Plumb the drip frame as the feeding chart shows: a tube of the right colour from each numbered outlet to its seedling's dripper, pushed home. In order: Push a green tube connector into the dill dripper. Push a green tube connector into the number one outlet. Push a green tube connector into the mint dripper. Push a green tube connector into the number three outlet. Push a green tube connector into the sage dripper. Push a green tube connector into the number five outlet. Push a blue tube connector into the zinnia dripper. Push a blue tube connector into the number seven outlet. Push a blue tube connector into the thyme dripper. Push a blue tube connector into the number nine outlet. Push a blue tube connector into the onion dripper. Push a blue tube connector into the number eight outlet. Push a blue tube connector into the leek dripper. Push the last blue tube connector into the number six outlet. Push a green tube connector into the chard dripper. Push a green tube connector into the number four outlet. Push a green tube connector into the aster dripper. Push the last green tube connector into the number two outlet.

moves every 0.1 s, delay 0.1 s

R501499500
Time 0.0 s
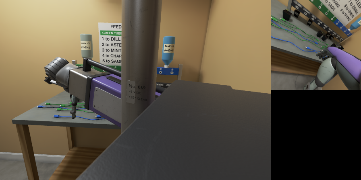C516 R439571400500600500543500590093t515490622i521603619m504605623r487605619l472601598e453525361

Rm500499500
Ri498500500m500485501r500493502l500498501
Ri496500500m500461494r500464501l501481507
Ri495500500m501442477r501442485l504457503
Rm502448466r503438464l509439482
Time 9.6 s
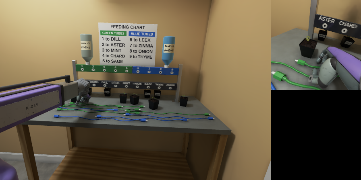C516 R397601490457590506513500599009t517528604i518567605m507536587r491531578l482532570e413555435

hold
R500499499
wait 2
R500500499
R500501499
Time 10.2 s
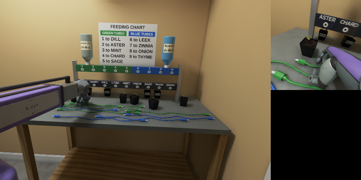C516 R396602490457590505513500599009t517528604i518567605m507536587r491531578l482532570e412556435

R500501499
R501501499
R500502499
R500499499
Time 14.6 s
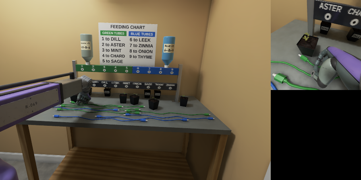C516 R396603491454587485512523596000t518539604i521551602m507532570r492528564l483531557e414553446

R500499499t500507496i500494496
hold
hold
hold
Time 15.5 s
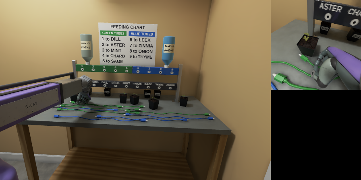C516 R396603491454587485512523596000t518539604i521551602m507532570r492528564l483531556e414553446

R516500497
R521500498500499500500
R525500500500497500500
R526500503500496500500
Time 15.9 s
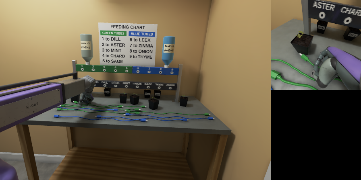C516 R402603490454587484511523597000t518539604i521551602m507532570r492528564l483531556e419553446

R525500505500496500500
R521500506500496500500
R517500506500496500500
R512500506500497500500
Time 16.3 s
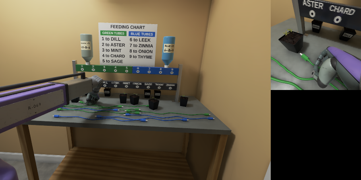C516 R413603493455587481505524597000t518539604i521551602m507532570r492528564l483531556e430553451

R509500505500498500500
hold
hold
R501500500
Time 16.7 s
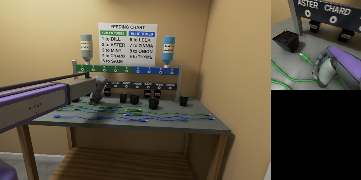C516 R416603495455587480502524597000t518539604i521551602m507532570r492528564l483531556e433553454

hold
R501499499l500500501
R501494499t500503499i500499499m500501504r499501502l500500502
R500487498501501500500t499496501i498508502m500502509r499501506l500501509
R497477498506505500500t499491500i498515503m500503515r499502511l499501512
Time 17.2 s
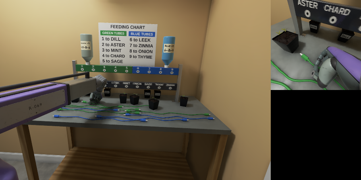C516 R416602495455587480502524597000t518539604i521551602m507532570r492528564l483531557e433552454

R494470499511510499500t499490499i497516503r500502507
R493472499513512498500t500492500i498510502r500502505l500501506
R493479500513511498500m500501503r500501503l500501504
R495486500510509498500m499501502
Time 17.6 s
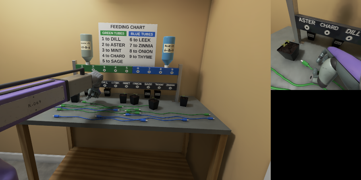C516 R414592495455589496514511598007t517529604i518567605m507535585r492531575l482532568e428546445

R497491499507506499500r500500502
hold
R500498499501501500500
R500499499
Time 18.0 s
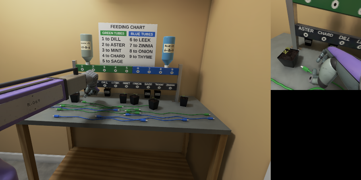C516 R412588496457590510523500597009t517528604i517568606m506536586r492531578l482532570e423545439

hold
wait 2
R501500499
hold
R501500499
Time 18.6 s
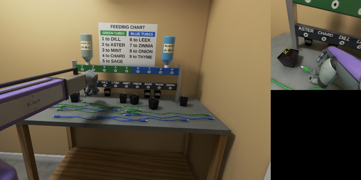C516 R412588496457590510524500597009t518528604i517568606m506536586r492531578l482532570e423545439

hold
hold
hold
R497506500500502500500
R492514501500504500500
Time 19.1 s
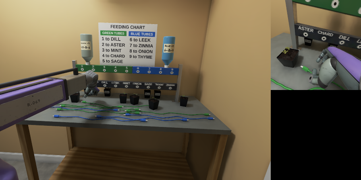C516 R412588496457590510524500597009t518528604i517568606m506536586r492531578l482532570e423545439

R486522503500504500500
R483526504501504500500
R487523503
R492514501500501500500
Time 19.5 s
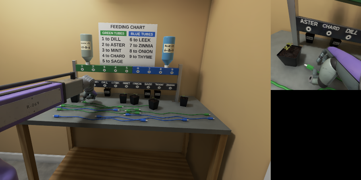C516 R407597497458590513529500596009t517528604i517568606m506536586r492531578l482532570e417553439

R497508500
R499504500
hold
hold
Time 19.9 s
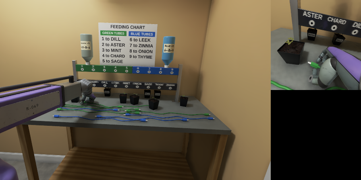C516 R405602498458590513530500595009t517528604i517568606m506536586r492531578l482532570e415557440

hold
R501500498
R501501499
R502502499
R501503499
R501499499
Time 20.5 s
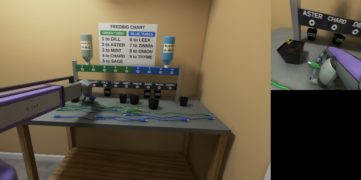C516 R405602498458590513530500595009t518528604i518567605m506536586r492531578l482532570e415557440

hold
R500499499
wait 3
R501499499t500503500i500497500
R501500499t500505500i501495500
Ri501495499
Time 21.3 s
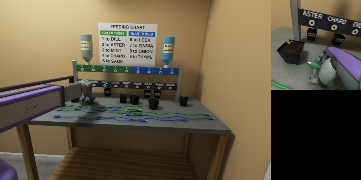C516 R405602498458590513530500595009t518528604i518567605m506536586r492531578l482532570e415557440

Ri501495499
Rt500502500i501495499
hold
Rt500500499i500498499
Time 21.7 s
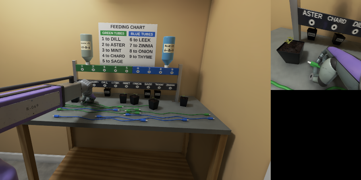C516 R405602498458590513530500595001t518533604i519561604m506536586r492531578l482532570e415557440

Rt501508495i502491494m501499497r500499497l501500498
Rt502516490i503484489m501498496r500499496l502499496
Rt502515492i503486491m501498496r500499496
Rt501512494i501490494m500498496r500499496l502500496
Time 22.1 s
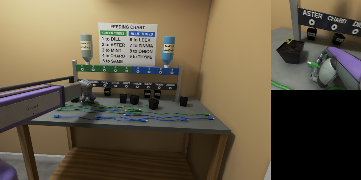C516 R405602498458590513530500595000t518534603i520557602m507535584r492530576l482532567e415557440

Rt500510495i501493497m500498496r500499496l502499496
Rm500499496r500499496
Rt500510494i502491496m500499496r500499496l501499496
Rt501512493i503488493m500499496r500499496l500499496
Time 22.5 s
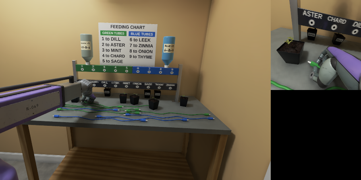C516 R405602498458590513530500595000t518535604i519558604m507533580r492529572l484531563e415557440

Rt501514491i503486491m500499496r500499496l500500497
Rt501516489i503484489m500499496r500499496l500500498
Rt501519487i504482487m500499496r500499496
Rt502520486r500500496l500501499
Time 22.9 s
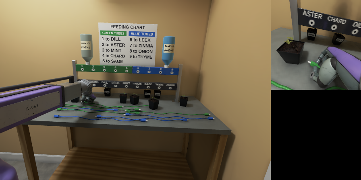C516 R405602498458590513530500595000t518535604i519558603m507532575r492528568l484530559e415557440

Rm500500497l500501499
Rt502520485m500501498l500501499
Rm500501498r500501498
hold
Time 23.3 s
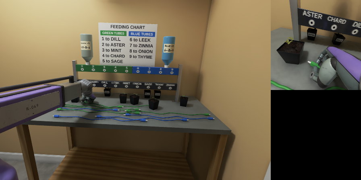C516 R405602498458590513530500595000t518536605i519558603m507532571r492528565l483531557e415557440

hold
Rr499500498l501499505
hold
hold
Rl502499505
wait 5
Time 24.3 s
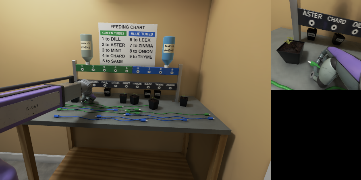C516 R405602498458590513530500595000t519536605i519558603m507532570r492528566l483529561e415557440

R501492498499501501500
R501482496498501501500
R501468494497503501500
R500458491497505501500
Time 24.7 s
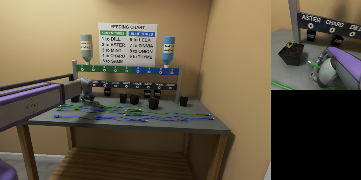C516 R405597497457590512531503595000t519536605i519558603m507532570r492528566l483529561e415554440

R499451488497507501500
R499446485497508502500
R498445483497510502500
R498446481497511502500
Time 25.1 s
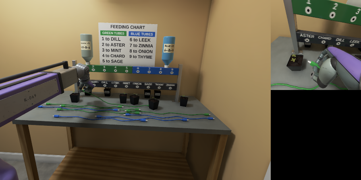C516 R405576492457589512542508591000t518536605i519558603m507532570r492528566l483529561e413536436

R498447480497511501500
R499447479497511501500
R500447476497512502500
R501449474497513502500
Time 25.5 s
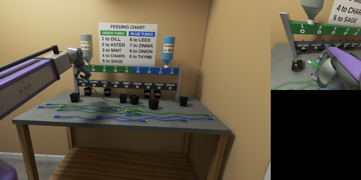C516 R405554484458589516557512582000t518536605i519558603m507532570r492528566l483529561e409517428

R503451471498514502500
R506454467498515503500
R511462462497517503500
R516474461496518503500
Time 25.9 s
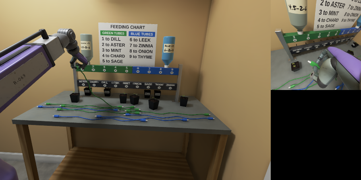C516 R407534471459588523573517567000t518536605i519558603m507532570r492528566l483529561e406499418

R522492468496518504500
R526510478496518504500
R527527496496517505500
R527537513497517505500
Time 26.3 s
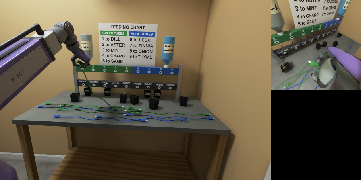C516 R417533460461587529586524544000t518536605i519558603m507532570r492528566l483529561e408495409

R523539527497516504500
R519538534497514504500
R516535539498512504500
R515534542498511504500
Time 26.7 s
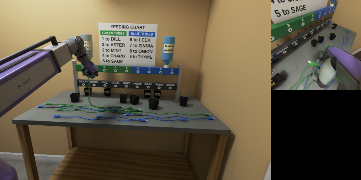C516 R426549473461586533592532523000t519536605i519558603m507532570r492528566l483529561e413506421

R514532542498510504500
R514532543499509503500
R515531545499508503500
R515528543499507503500
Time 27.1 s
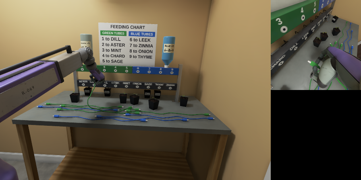C516 R431564492461585536592538509000t519536605i519558603m507532570r492528566l483529561e418516441

R514524538500504503500
R512519531500502502500
R510513522500501501500
R507507513
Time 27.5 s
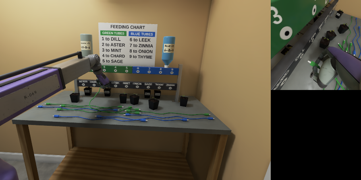C516 R436574507460584537591542503000t519536605i519558603m507532570r492528566l483529561e424524459

R504502506
hold
hold
R500499498
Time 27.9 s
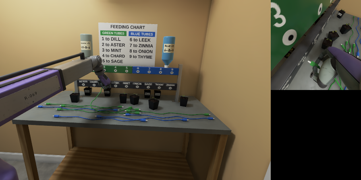C516 R437575510460584537591542503000t519536605i519558603m507532570r492528566l483529561e425526463

hold
hold
hold
R500498498
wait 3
R500499500500500501500
R501499503
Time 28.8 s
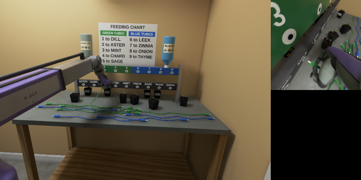C516 R437575510460584537591542503000t519536605i519558603m507532570r492528566l483529561e425526462

R501498504500499500500
R501498505
R500498505
R500499504
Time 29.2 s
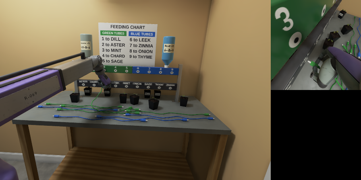C516 R437575512459584537591542504000t519536605i519558603m507532570r492528566l483529561e426526465

R501499503
R501498503
R501498503
R500498502
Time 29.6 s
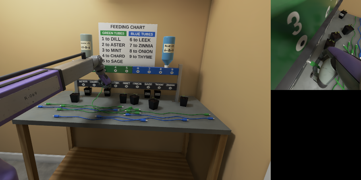C516 R437575514459584537591542504000t518536605i519558603m507532570r492528566l483529561e426526467

R500499503
hold
hold
R500499498
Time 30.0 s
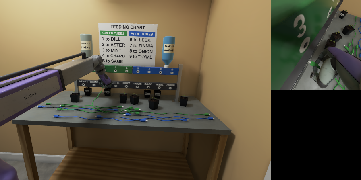C516 R437575515460584537591542504000t518536605i519558603m507532570r492528566l483529561e426526468

hold
hold
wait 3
R500498499
R499497501
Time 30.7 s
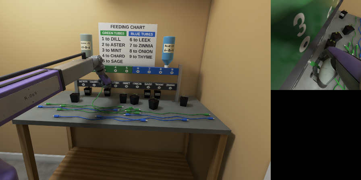C516 R437575515459584537591542504000t519536605i519557603m507532570r492528566l483529561e426526468

R498497503
R498498505
R498498506
R498498507
